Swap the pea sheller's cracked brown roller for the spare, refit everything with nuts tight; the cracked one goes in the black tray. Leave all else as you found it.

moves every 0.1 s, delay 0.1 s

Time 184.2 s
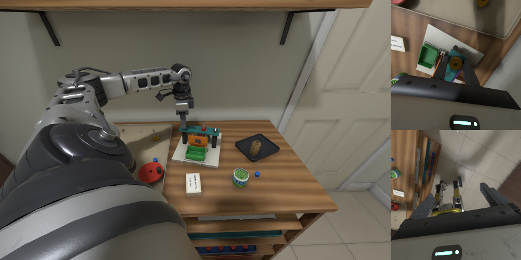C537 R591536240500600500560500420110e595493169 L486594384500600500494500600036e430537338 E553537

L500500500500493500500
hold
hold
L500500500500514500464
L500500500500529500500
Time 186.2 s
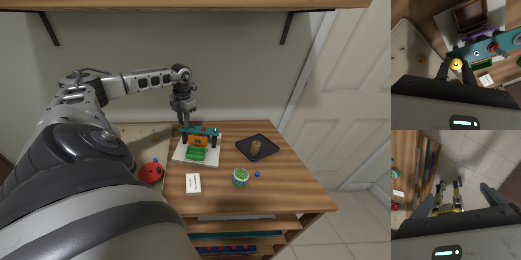C537 R591536240500600500560500420110e595493169 L486595384500600500563500423029e430538338 E553537

L499500500500553500500
L499500500500553500500
L499500500500553500500
L499500500500553500500
L499500500500553500500
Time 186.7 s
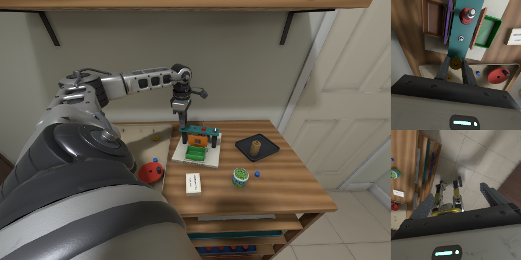C537 R591536240500600500560500420110e595493169 L486595384500600500470500405029e430538338 E553537

L499500500500553500500
L499500500500553500500
L499500500500553500500
L500500500500553500500
L500500500500554500500
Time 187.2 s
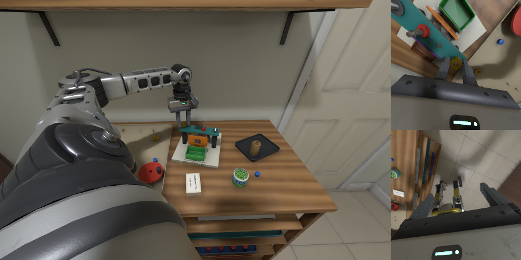C537 R591536240500600500560500420110e595493169 L486595384500600500407500464029e430538338 E553537

L499500500500552500500
L499500500500544500500
L500500500500532500510
L500500500500506500507
L500500500500480500500
